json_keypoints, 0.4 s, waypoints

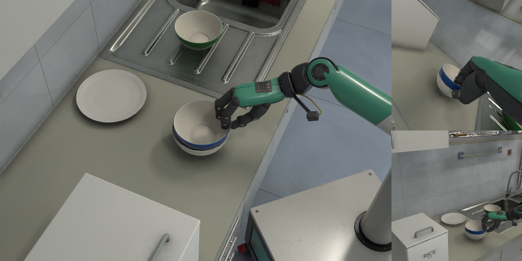R 376 -198 84, 40 -14 -90, 86 -29 43, 6, tips 22 45 153, 30 69 155, 6 72 155. Camera 769 575 1175, -22 -57 -79, -94 35 1
{"arm": {"points": [328.3, -180.8, 192.9, 365.4, -194.2, 78.8, 387.5, -201.7, 89.8], "thumb": [21.8, 44.6, 152.6], "index": [30.0, 69.2, 154.6], "middle": [6.0, 72.5, 154.7]}}

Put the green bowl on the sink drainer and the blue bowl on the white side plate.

{"arm": {"points": [322.2, -179.0, 229.7, 368.1, -195.1, 119.5, 384.7, -200.7, 129.1], "thumb": [24.8, 73.7, 140.5], "index": [29.0, 49.2, 145.6], "middle": [6.0, 60.5, 148.7]}}
